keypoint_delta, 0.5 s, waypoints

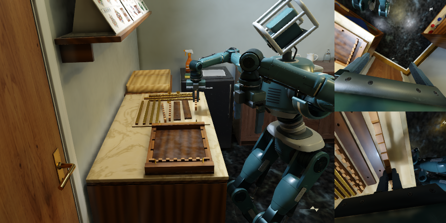R 146 602 1570, 0 100 0, 100 0 -9, 11. L 248 408 836, 1 100 0, 32 0 -95, 110. Base. Camera 708, -2 39 92, 100 4 0

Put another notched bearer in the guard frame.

R454487336517501511487500492 L499500500 B500500500
